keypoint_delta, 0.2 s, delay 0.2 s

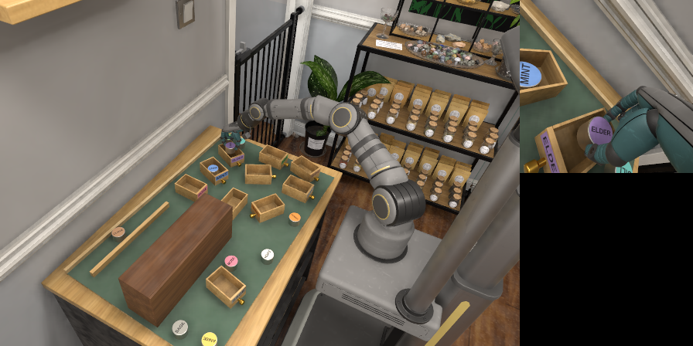R -50 874 1094, 0 100 0, -89 0 47, 20, tips 13 16 104, 13 61 105, 6 37 54. Base. Camera 939, 5 68 74, 100 -7 0

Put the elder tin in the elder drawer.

R500528499487501508513501495t501516496i502484496m500500501 B500500500
